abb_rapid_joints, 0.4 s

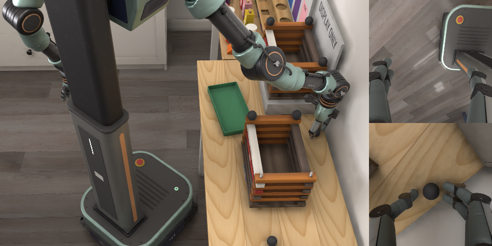R joints 14 36 40 39 -64 -29, 389 -579 826, 0 0 -100, 100 -2 0, 42, tips 0 -30 146, 12 29 147, -12 29 147. L joints -41 8 68 13 -27 84, 0 300 677, 0 0 -100, 0 -100 0, 126, tips 0 75 145, 12 -74 147, -12 -74 147. Torso joints 916. Base. Camera -676 -821 2044, 50 40 -77, 63 -78 1
T_ROB_R: MoveAbsJ [14.1,36.0,40.4,39.4,-64.1,-28.9], vmax, fine, tool0;
T_ROB_R: g_MoveTo 41.6;
T_ROB_R: Set_thumb [0.0,-29.7,145.6];
T_ROB_R: Set_index [11.5,29.3,147.1];
T_ROB_R: Set_middle [-11.5,28.7,146.8];
T_ROB_L: MoveAbsJ [-41.0,7.7,67.7,12.7,-27.1,83.7], vmax, fine, tool0;
T_ROB_L: g_MoveTo 126.1;
T_ROB_L: Set_thumb [0.0,75.1,145.4];
T_ROB_L: Set_index [11.5,-74.1,146.5];
T_ROB_L: Set_middle [-11.5,-74.1,146.5];
Set_torso [915.8];
Set_base [0.0,0.0,0.0];

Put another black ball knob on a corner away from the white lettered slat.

T_ROB_R: MoveAbsJ [15.1,35.5,38.4,38.9,-63.1,-29.7], vmax, fine, tool0;
T_ROB_R: g_MoveTo 41.7;
T_ROB_R: Set_thumb [0.0,-29.8,145.6];
T_ROB_R: Set_index [11.5,29.4,147.0];
T_ROB_R: Set_middle [-11.5,28.7,146.7];
Set_base [0.1,0.2,0.0];
